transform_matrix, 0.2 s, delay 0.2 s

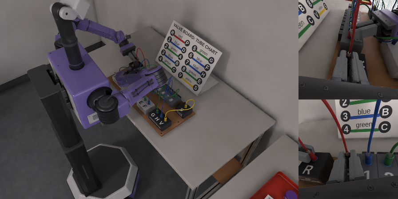R 480 139 890, 89 31 -34, 33 -94 0, 11. L 483 245 891, 8 -94 -34, -100 -8 -2, 11. Base. Camera -155 -938 2045, 34 56 -76, 84 -54 -2
right matrix: 0.321 0.327 0.889 0.480 0.108 -0.945 0.309 0.139 0.941 -0.003 -0.339 0.890; gripper: 0.011
left matrix: 0.011 -0.997 0.076 0.483 -0.343 -0.076 -0.936 0.245 0.939 -0.016 -0.343 0.891; gripper: 0.011
base: 0.000 0.000 0.000

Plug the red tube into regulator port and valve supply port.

right matrix: 0.339 0.330 0.881 0.482 0.119 -0.944 0.308 0.139 0.933 0.001 -0.359 0.884; gripper: 0.000
left matrix: 0.021 -0.997 0.068 0.483 -0.359 -0.071 -0.931 0.245 0.933 -0.005 -0.360 0.885; gripper: 0.000
